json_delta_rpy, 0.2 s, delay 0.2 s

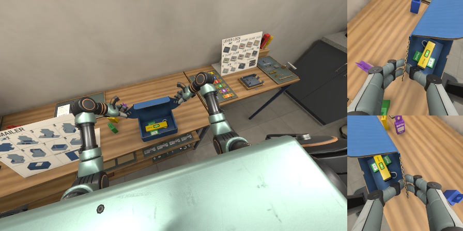R 558 -150 185, 22 55 -81, 91 -42 -3, 0, tips 0 -7 144, 12 6 146, -12 9 146. L 548 146 186, 26 -53 -80, -89 -46 2, 0, tips 0 6 145, 12 -7 146, -12 -9 146. Base. Camera 120 -18 770, 50 -13 -86, -26 -97 0

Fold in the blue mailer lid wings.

{"right": {"position": {"x": -5.2, "y": 4.9, "z": 0.2}, "rotation": {"roll": 2.0, "pitch": 3.6, "yaw": -6.8}}, "left": {"position": {"x": -4.5, "y": -4.4, "z": -0.2}, "rotation": {"roll": -2.5, "pitch": 3.2, "yaw": 6.4}}}
